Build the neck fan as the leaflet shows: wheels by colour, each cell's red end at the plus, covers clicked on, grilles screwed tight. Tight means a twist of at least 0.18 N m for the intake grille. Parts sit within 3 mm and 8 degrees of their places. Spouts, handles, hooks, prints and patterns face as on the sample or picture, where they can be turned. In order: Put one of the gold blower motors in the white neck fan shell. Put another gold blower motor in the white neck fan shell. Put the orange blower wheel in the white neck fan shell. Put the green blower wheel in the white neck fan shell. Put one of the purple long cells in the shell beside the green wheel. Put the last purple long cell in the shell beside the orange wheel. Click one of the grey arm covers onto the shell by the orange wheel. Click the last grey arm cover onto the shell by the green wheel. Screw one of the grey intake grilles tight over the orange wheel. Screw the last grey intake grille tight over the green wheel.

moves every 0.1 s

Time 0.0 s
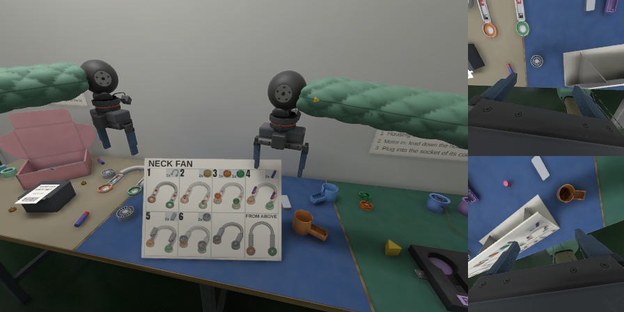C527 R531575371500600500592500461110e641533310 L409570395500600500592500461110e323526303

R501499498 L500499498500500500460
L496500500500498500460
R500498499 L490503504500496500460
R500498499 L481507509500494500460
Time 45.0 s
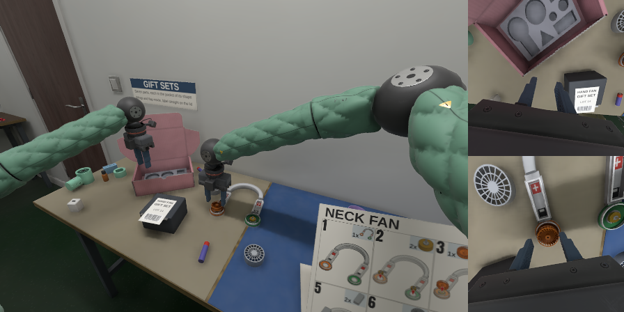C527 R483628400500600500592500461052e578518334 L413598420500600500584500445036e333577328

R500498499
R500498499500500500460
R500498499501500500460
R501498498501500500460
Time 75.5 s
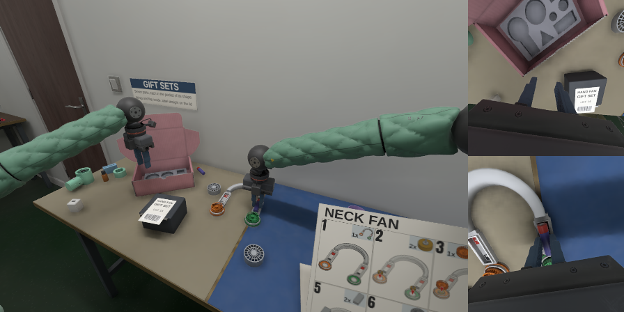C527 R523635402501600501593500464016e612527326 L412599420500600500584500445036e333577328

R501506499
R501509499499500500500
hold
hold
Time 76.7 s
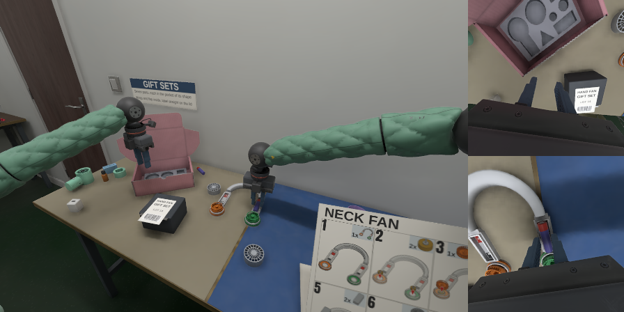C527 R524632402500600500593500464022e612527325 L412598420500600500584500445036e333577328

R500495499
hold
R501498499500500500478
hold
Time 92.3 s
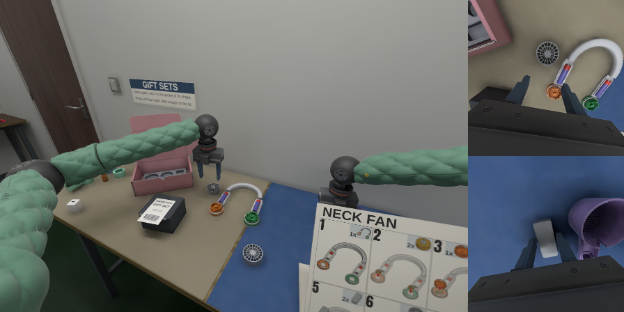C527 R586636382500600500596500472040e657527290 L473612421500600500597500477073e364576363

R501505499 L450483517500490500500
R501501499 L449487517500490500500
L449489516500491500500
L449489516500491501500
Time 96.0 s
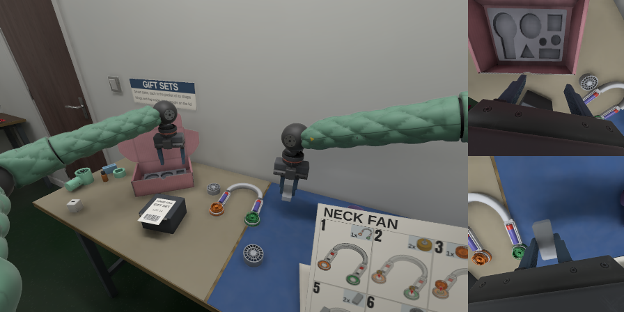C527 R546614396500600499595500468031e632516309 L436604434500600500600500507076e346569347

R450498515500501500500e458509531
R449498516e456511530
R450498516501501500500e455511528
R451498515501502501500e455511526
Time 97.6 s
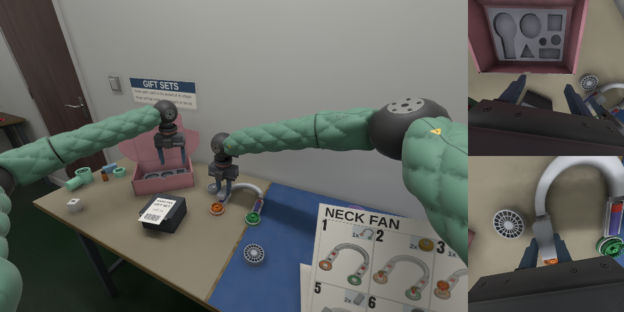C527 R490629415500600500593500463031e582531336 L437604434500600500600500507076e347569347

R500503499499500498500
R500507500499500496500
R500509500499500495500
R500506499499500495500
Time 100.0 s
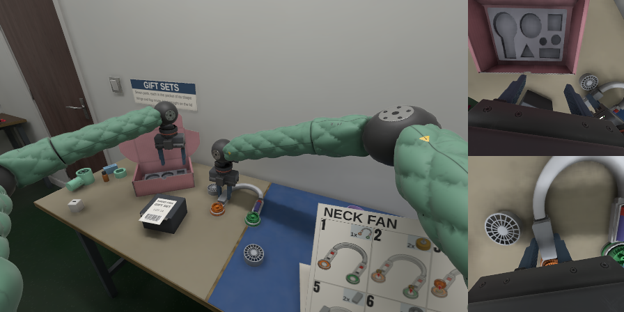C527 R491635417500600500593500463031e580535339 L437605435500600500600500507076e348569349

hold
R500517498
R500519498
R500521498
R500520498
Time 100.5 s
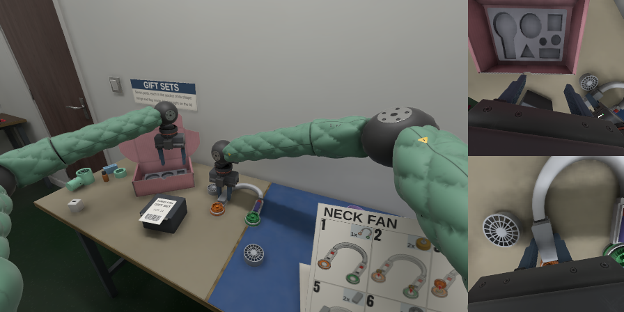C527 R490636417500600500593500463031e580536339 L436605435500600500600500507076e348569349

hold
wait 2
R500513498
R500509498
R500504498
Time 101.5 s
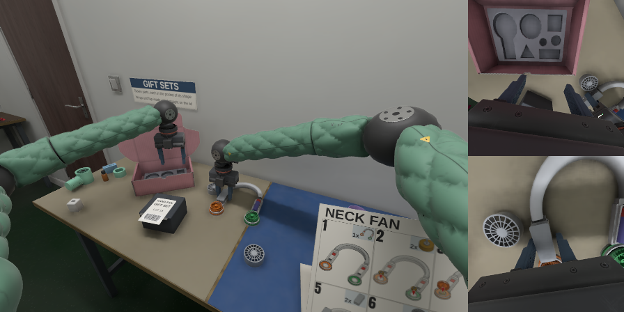C527 R490636416500600500593500464040e580535337 L437604434500600500600500507076e347569347

R501496498
R501490498
R500485498
R500484499
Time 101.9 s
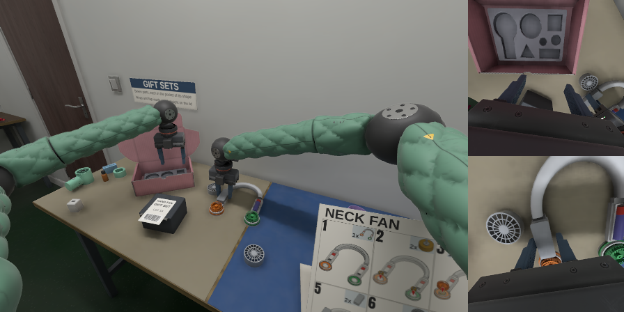C527 R490633415500600500593500464040e581533337 L437604434500600500600500507076e347569347

R501488499
R501493499
hold
R500499499500500500460
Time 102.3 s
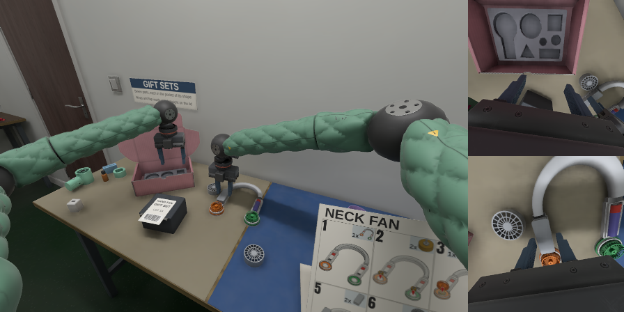C527 R490630416500600500593500464040e581532336 L437604434500600500600500507076e347569347

hold
hold
hold
hold
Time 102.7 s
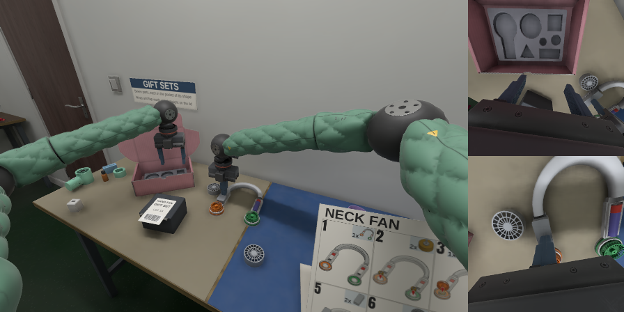C527 R490630416500600500593500464000e581532337 L437604434500600500600500507076e347569347

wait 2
R501500499
R501502499
R501504498
R500505498
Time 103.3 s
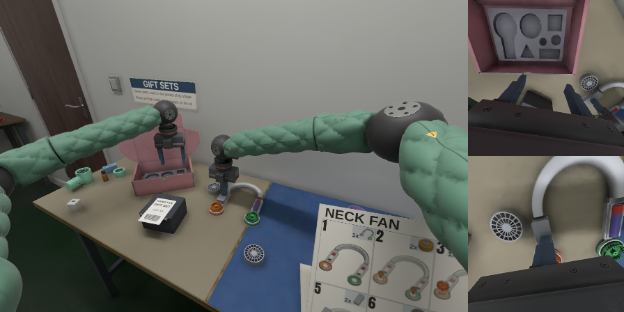C527 R491631416500600500593500464000e581533337 L437604434500600500600500507076e347569347

R500506499
R500508499
hold
hold
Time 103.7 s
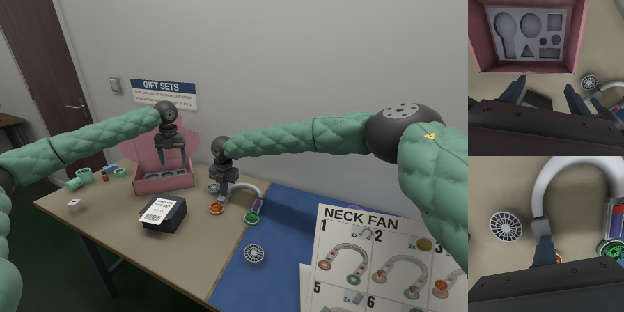C527 R490632416500600500593500464000e581534338 L437604434500600500600500507076e347569348

R500513499
R500517498
R501521498
R500524498
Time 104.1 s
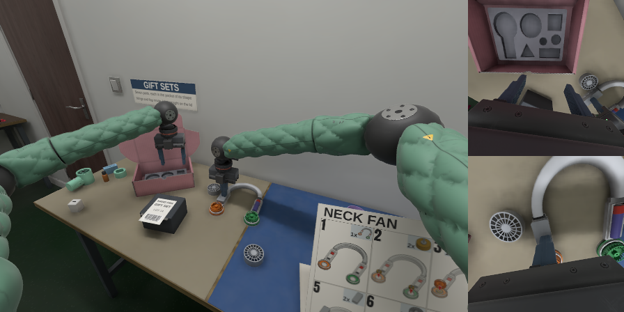C527 R490632417500600500593500464000e581534339 L437604435500600500600500507076e347569349

R501524498
hold
R500500500500500500510
R500500500500500500505
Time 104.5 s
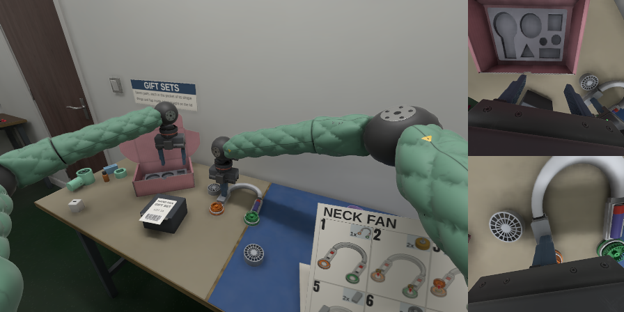C527 R490632417500600500593500464000e581535339 L436605436500600500600500507076e348569349

hold
hold
hold
hold
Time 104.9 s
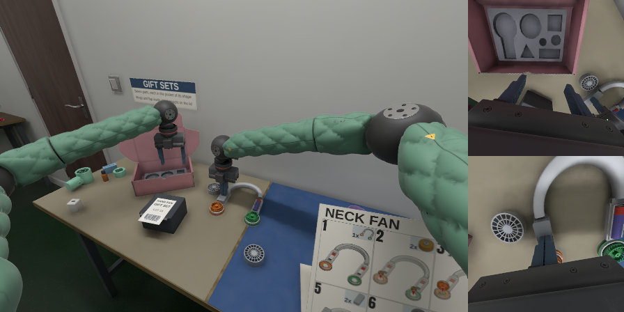C527 R490632416500600500593500464000e581534337 L437604434500600500600500507076e347569347

L500499499
hold
R501499499
R500497498
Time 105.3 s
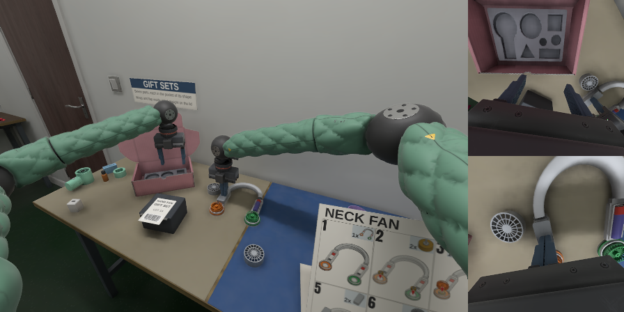C527 R490632416500600500593500464000e581534337 L437604434500600500600500507076e347569347

R499496498500500500540
R499495498500500500540
R500496499500500500540
R501498499500500500527
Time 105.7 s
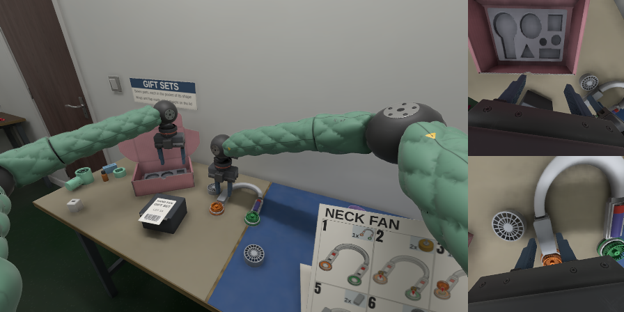C527 R490631416500600500593500464040e581533337 L437604434500600500600500507076e347569347

R501501498
R501504498
R500507499
R500508499
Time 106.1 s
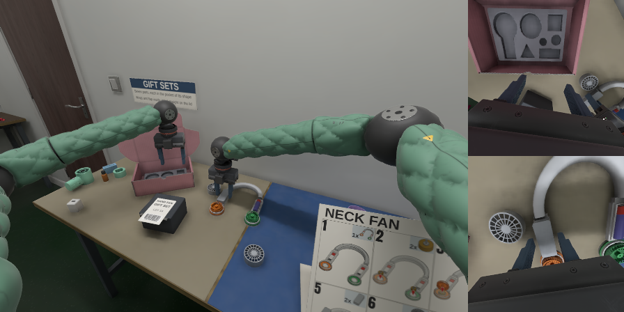C527 R490634416500600500593500464046e581535337 L436604434500600500600500507076e347569347

R500506499
R501502499
hold
R501498498500500500460
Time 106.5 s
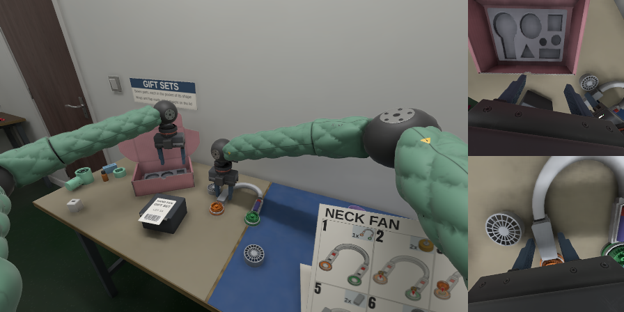C527 R490635416500600500593500464046e581536337 L437604434500600500600500507076e347569347

R500498498500500500460
R500499499501500500460
R500499499501500500490
R501499499500500500490
R501499499500500500490
hold
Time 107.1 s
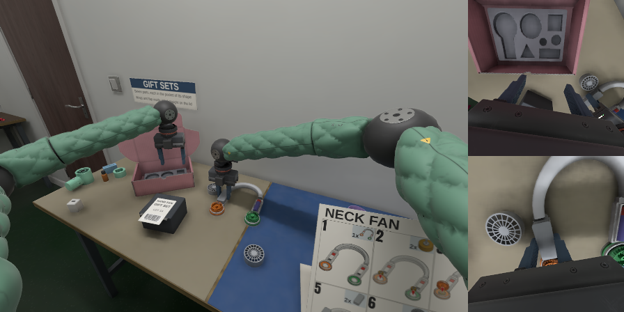C527 R490635416500600500593500464031e581536337 L437604434500600500600500507076e347569347

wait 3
R500497499
R500496499
hold
R501496498
hold
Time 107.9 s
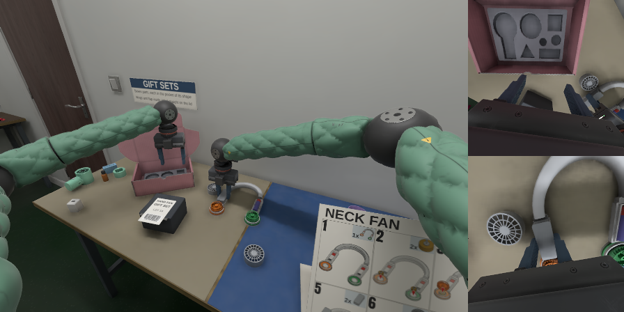C527 R490634416500600500593500464031e581536337 L437604434500600500600500507076e347569347

hold
hold
R501500499
R501501499500500500510
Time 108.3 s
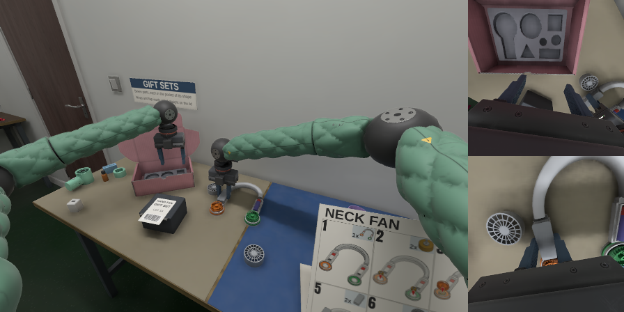C527 R490635416500600500593500464031e581536337 L436604434500600500600500507076e347569347

hold
hold
R500499498
hold
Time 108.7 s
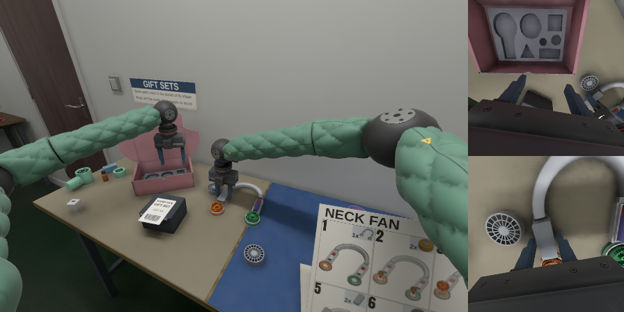C527 R490635416500600500593500464041e581536337 L437604434500600500600500507076e347569347

hold
hold
R501490499
R502481498
R509471495e503488497
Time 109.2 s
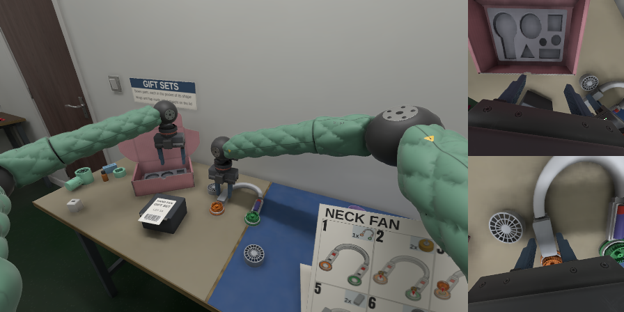C527 R490632416500600500593500464041e582534337 L437605434500600500600500507076e347569347

R519468489500500500510
R533470483
R543476478500499500500
R549482476
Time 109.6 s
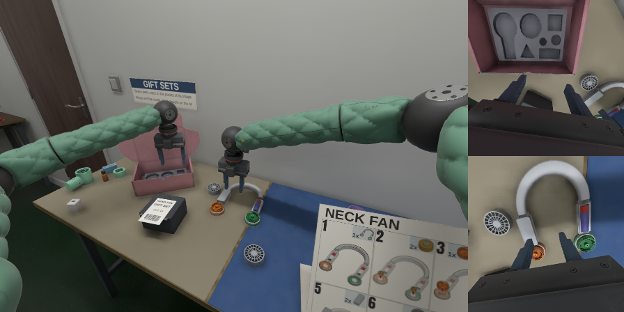C527 R503620409500600500593500464051e595524331 L437604434500600500600500507076e347569347

R550487475e541490483
R549489474500499500500e540490481
R550489474e541492479
R551489474e541496478
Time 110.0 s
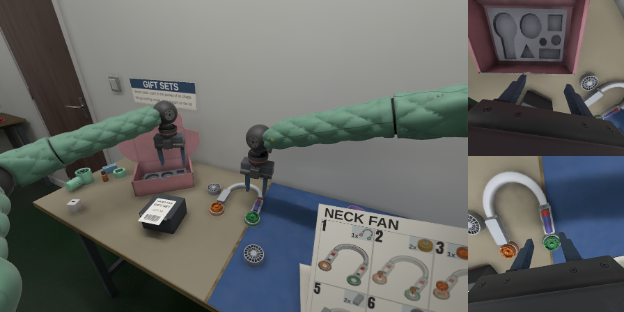C527 R523615399500600501594500466051e615517321 L436605434500600500600500507076e347569347

R551489474e540497477
R550489475499499500500e537497476
R551488475e538497473
R551488474e537498471
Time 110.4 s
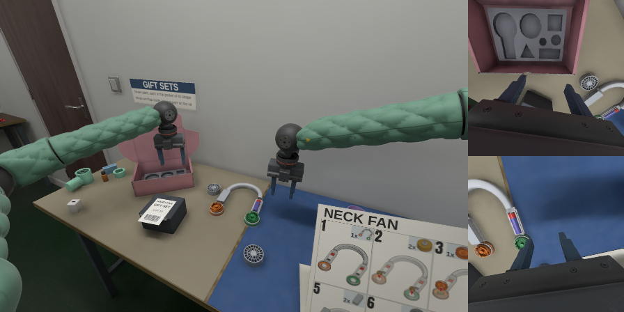C527 R545611388500600500594500466051e634513307 L436605434500600500600500507076e346569347

R549487475e535498470
R550486475500499499500e534500469
R550487475e533500467
R551486474e532500465
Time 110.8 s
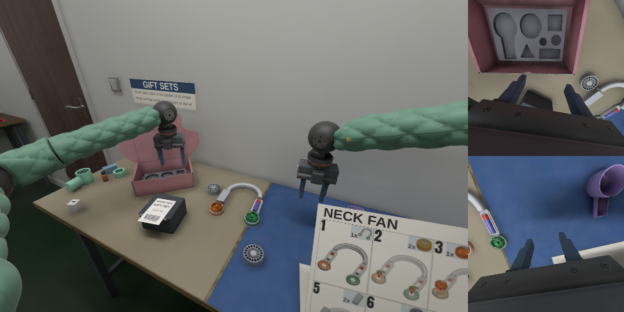C527 R566606378500600501595500467051e650510291 L436605434500600500600500507076e346569347

R549486475499499500500e530501465
R549486475e529503464
R550486475e528504462
R551487475e527505461
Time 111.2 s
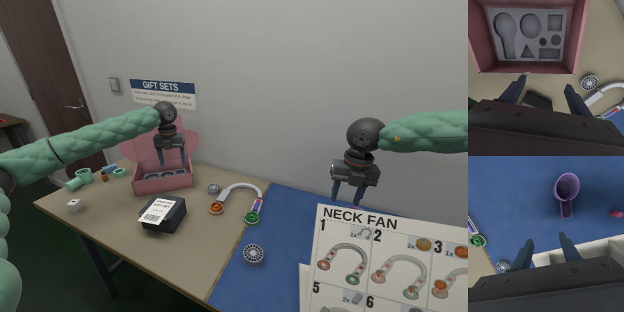C527 R587601368500600500595500468051e663510272 L436605435500600500600500507076e346569347

R551486475500499500500e525505460
R549487475e522505461
R550487474
R549488475
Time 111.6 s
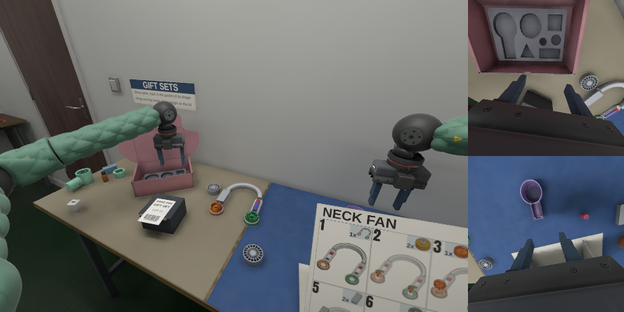C527 R607596357500600500595501469051e674512252 L435605435500600500600500507076e346569347

R551489474500499499500e518511460
R550490473e515510461
R549491473e514512462
R550494472499499500500e513514462
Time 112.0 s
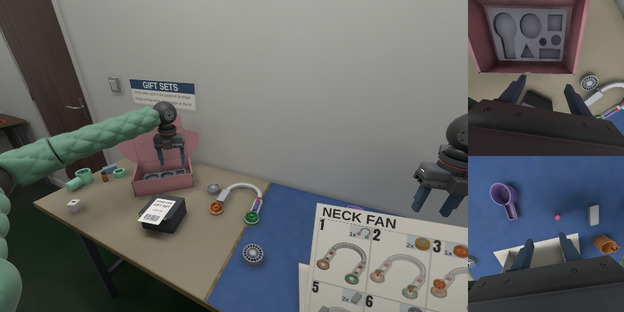C527 R629592346500600500595500470051e682517232 L435605435500600500600500507076e346569347

R550496471e512516462
R548499471e510517464
R548501471e509519464
R548507470500499500500
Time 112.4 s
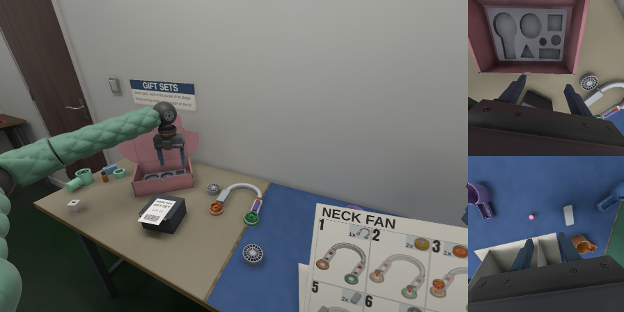C527 R650592334500600500596500471051e686525213 L435605435500600500600500507076e346569348

R544515471e508532469
R538527474e507533474
R532538479e504525484
R521546489500499499500
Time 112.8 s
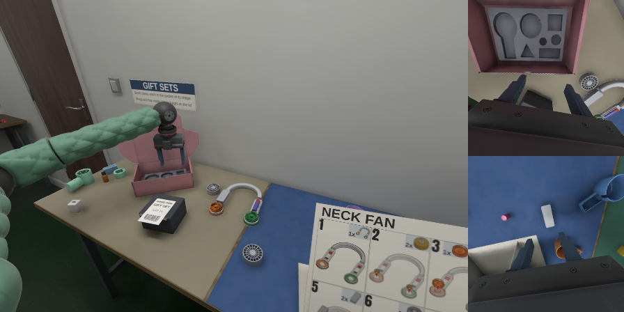C527 R666603324499600500596501472051e689538200 L435604435500600500600500507076e345569348

R511551497
R502546505
R497539510
R496528508500499500500e502510519
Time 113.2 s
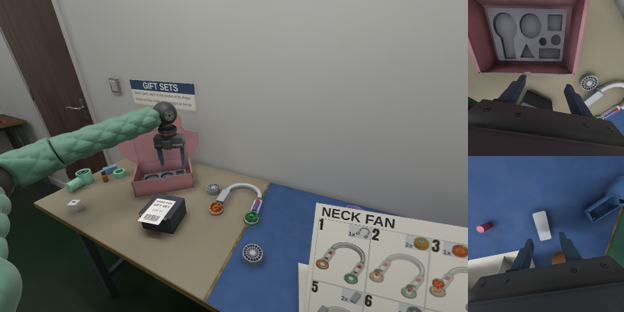C527 R668623325500600500596500473051e690543203 L435605435500600500600500507076e346569348

R498517502
R500508499
R500502499
hold
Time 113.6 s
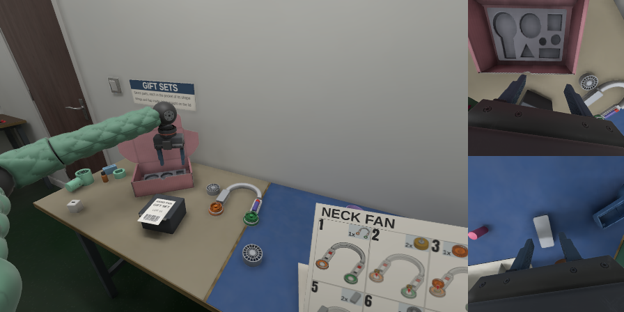C527 R668628326500600500596500474051e690545204 L435605435500600500600500507076e345569348

hold
R499504500500500500490
R499510501
R499515501
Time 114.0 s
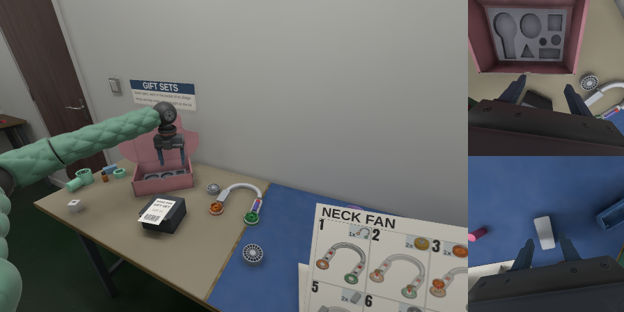C527 R668630327500600500596500474040e690546205 L435605435500600500600500507076e346569348

R499517501
R499515500501500500500
R500510499
R500504499
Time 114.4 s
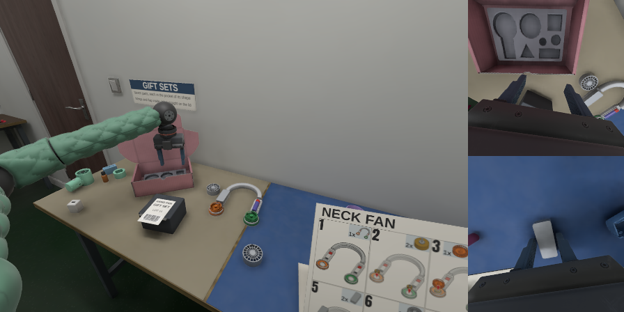C527 R667637327500600500596500474041e690548206 L435605435500600500600500507076e345569348

hold
hold
R500499499500500500460
hold
hold
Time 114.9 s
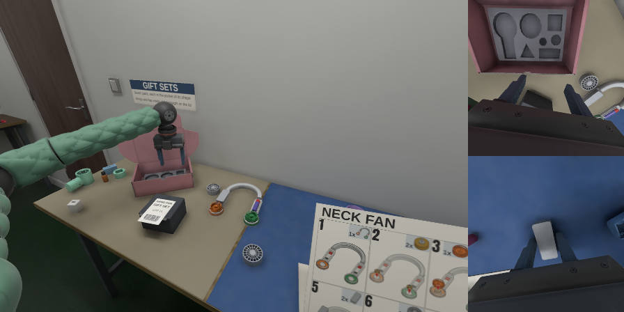C527 R668637327500600500596500474033e690548207 L435605435500600500600500507076e346569348

hold
hold
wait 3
R500491499
R500481499
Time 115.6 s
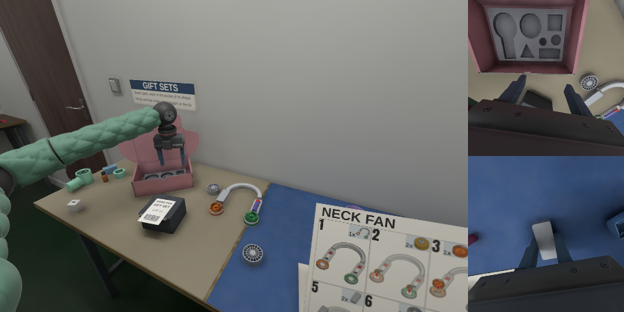C527 R667636327500600500596500474031e690548206 L435605435500600500600500507076e345569348

R501469501e499490503
R503461504500501500500e499488505
R507457514e498485515
R509457525
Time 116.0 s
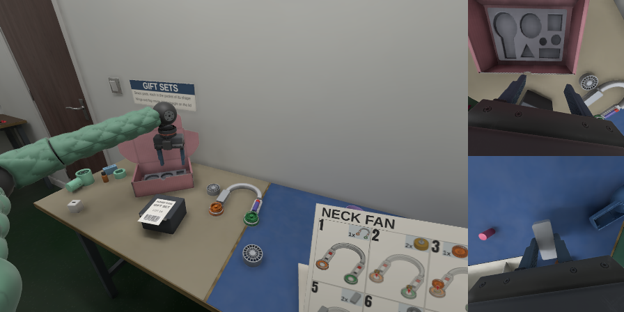C527 R669622330500600501596500473031e690543207 L435605435500600500600500507076e345569348

R503464537
R494471544500501500500
R483479545e491481555
R473483544500501499500
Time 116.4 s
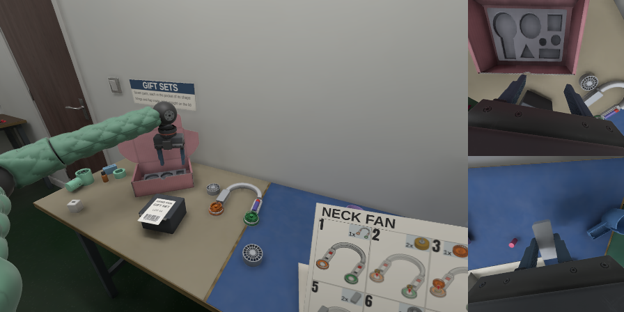C527 R667609348499600500596500472031e688535223 L435605435500600500600500507076e345569348

R463489536
R456495527501501500500
R450498521e488492541
R448501516e487491539
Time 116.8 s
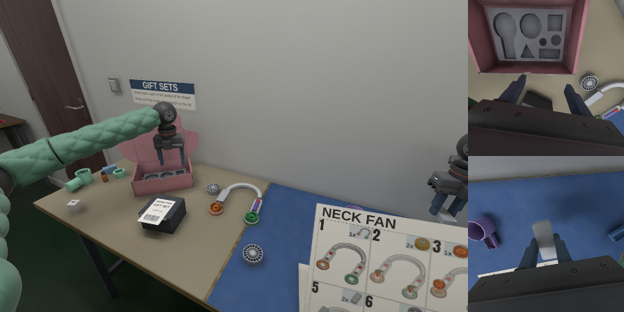C527 R649606361500600500596500471031e684531240 L435605435500600500600500507076e345569347

R447503513500501500500
R446504511
R447504510500501501500e486498537
R446505509e484497538
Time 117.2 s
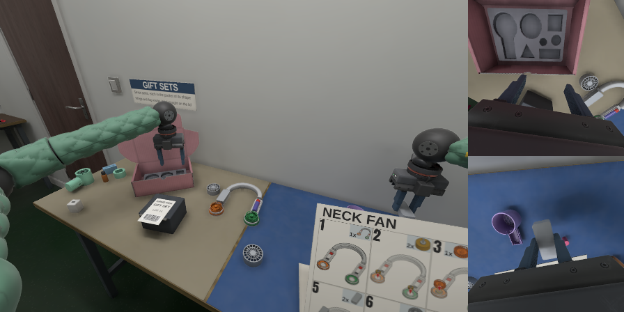C527 R627608367500600500595499469031e679528254 L435605435500600500600500507076e346569347

R445505509501501500500e482497539
R446505509e480497540
R447504510e479500541
R446504511500501501500e476500543
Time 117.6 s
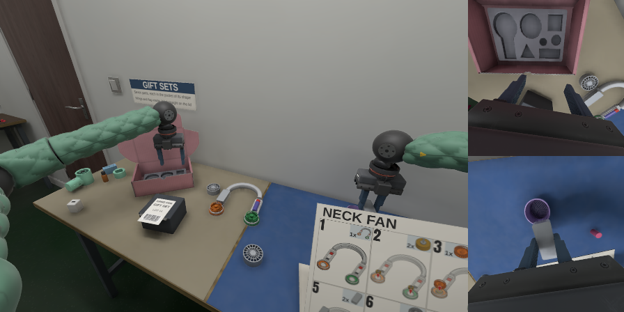C527 R603611372501600500595499469031e671526269 L435605435500600500600500507076e346569347

R448505511e474499542
R447505512
R447505514
R448505515500501500500e467504544
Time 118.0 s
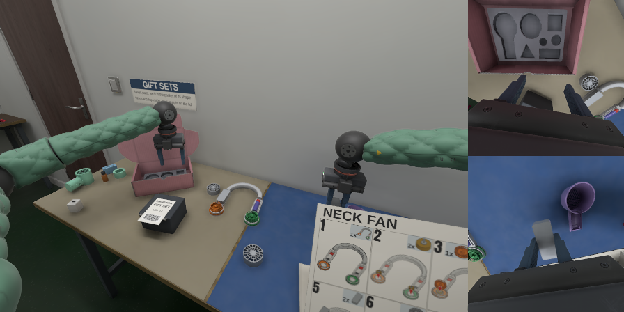C527 R580614378500600500595499468031e661525285 L435605435500600500600500507076e346569347

R449505517e465503543
R450505518501501501500e464505541
R450505519
R450506520
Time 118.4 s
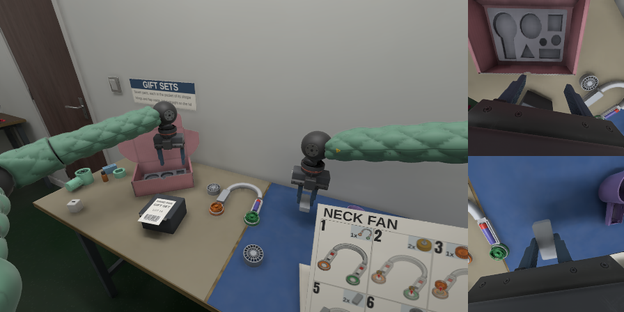C527 R559617386500600500594500466031e647525301 L436605434500600500600500507076e346569347

R450506522500501500500
R451506522e455511538
R452508522501501500500e454510535
R453510521e455515533
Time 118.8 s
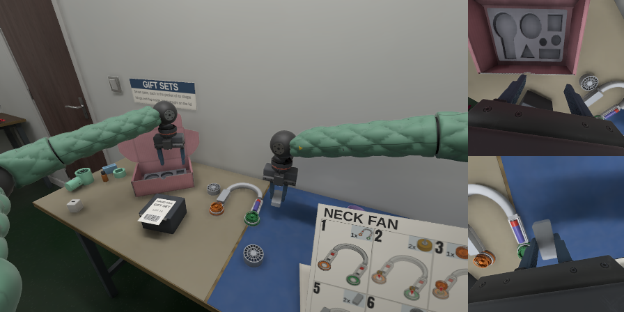C527 R537620396500600499594499465031e629528316 L436605434500600500600500507076e346569347

R460512518501501500500e460518528
R467515514e465520524
R481516508e477518516
R492513503e486514510
